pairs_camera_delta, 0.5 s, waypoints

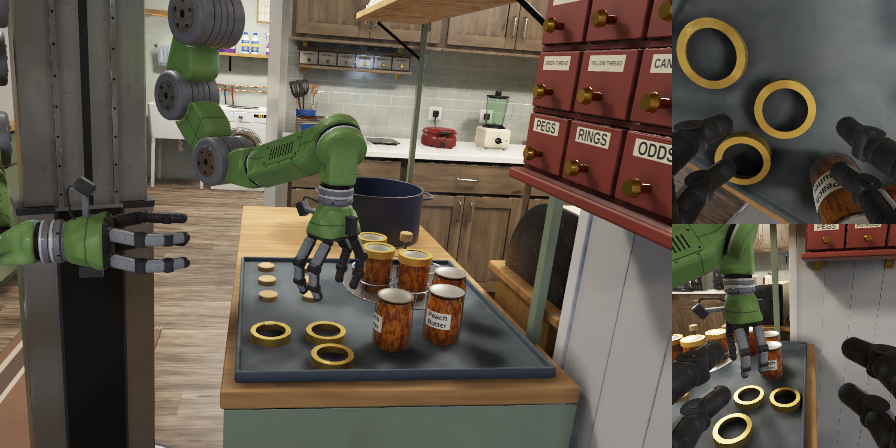R -228 22 819, 96 -1 28, 27 27 -92, 81, tips 18 -49 147, 18 48 146, -18 48 146, -18 -49 147. L -12 107 1002, -7 96 28, 71 -15 69, 71, tips 18 44 146, 18 -44 146, -18 -44 147, -18 44 146. Base. Camera 485, 7 -96 -27

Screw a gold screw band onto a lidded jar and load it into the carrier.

R: position x=+0 y=+0 z=+0 rotation rx=+0.0 ry=+0.0 rz=-0.1 grip=+1 thumb thumb_x=+0 thumb_y=+0 thumb_z=+0 index index_x=+0 index_y=+0 index_z=+0 middle middle_x=+0 middle_y=+0 middle_z=+0 ring ring_x=+0 ring_y=+0 ring_z=+0 | L: position x=-6 y=+85 z=+23 rotation rx=-0.4 ry=+0.0 rz=-0.3 grip=+1 thumb thumb_x=+0 thumb_y=+0 thumb_z=+0 index index_x=+0 index_y=-1 index_z=+0 middle middle_x=+0 middle_y=-1 middle_z=+0 ring ring_x=+0 ring_y=+1 ring_z=+0 | base forward=+0 left=+0 turn_left=+0.0
